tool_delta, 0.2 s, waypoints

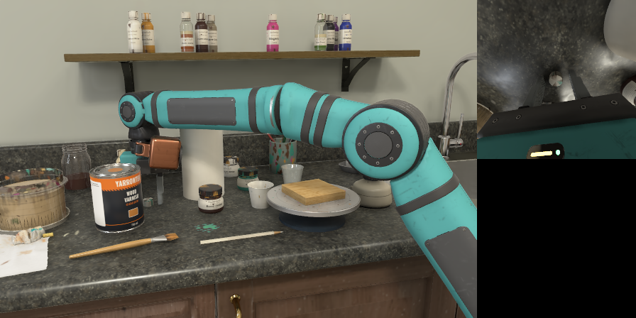R -230 323 899, 0 100 0, 99 0 12, 47. Camera 337, 0 24 97, 100 2 0

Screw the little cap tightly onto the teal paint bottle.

R500500500500500500460
